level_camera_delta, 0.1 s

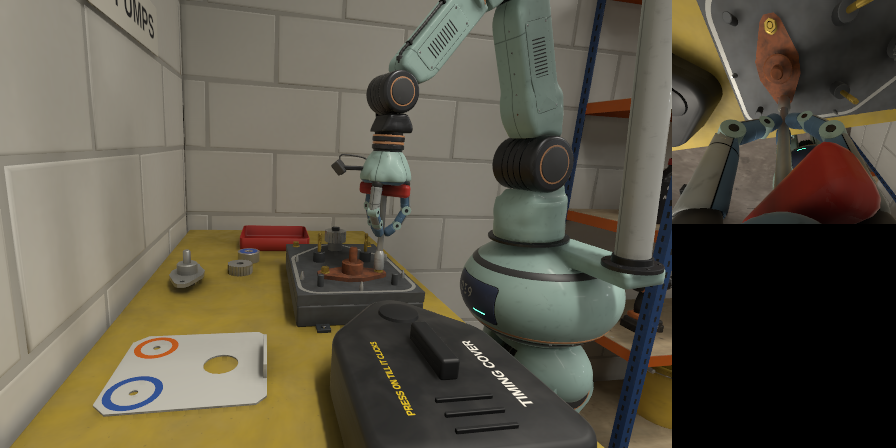R 97 155 715, 0 100 0, 49 0 87, 6, tips 0 -11 145, 10 5 146, -10 5 145. Base. Camera 1161, 1 21 98, 100 -5 0

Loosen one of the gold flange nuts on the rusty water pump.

R500500500500496500499t498517490i479487484m519489487 B500500500
